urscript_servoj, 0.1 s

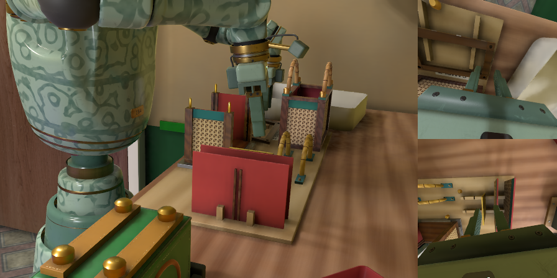R joints 99 44 -93 102 -126 96 16, 528 -198 170, 17 4 -99, 25 -97 0, 28. L joints 27 68 -28 119 106 -115 78, 383 372 70, -1 0 -100, -5 100 0, 30. Torso joints 309. Base. Camera 753 -988 406, -36 88 -31, 92 39 3
servoj([1.7295, 0.7647, -1.6294, 1.7811, -2.1962, 1.6713, 0.2744]) # right
rq_move(190) # right
servoj([0.4668, 1.1796, -0.4821, 2.0758, 1.8534, -2.0073, 1.3615]) # left
rq_move(185) # left
set_torso([0.309])
set_base([0.000, 0.000, 0.0000])

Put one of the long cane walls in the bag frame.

servoj([1.7125, 0.7782, -1.6280, 1.7507, -2.2326, 1.6787, 0.3834]) # right
servoj([0.4667, 1.1794, -0.4821, 2.0749, 1.8533, -2.0073, 1.3607]) # left
set_base([0.000, 0.000, -0.0002])
